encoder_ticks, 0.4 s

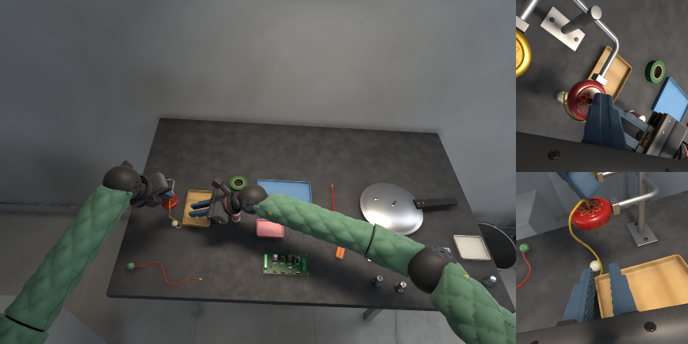R joints 61 -9 -84 69 -92 31 -33, 679 544 77, -5 87 -48, 100 5 0, 18. L joints -8 67 11 108 77 -67 -136, 677 619 141, 48 -26 -84, 41 -78 47, 0. Torso joints 738. Camera 130 299 995, 63 6 -78, 16 -99 5
2744,1947,1087,2833,997,2403,1676,18,1962,2805,2171,3282,2925,1283,499,0,738

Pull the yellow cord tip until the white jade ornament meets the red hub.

2757,1907,1070,2781,1031,2390,1654,18,1962,2805,2171,3281,2925,1283,499,1,738
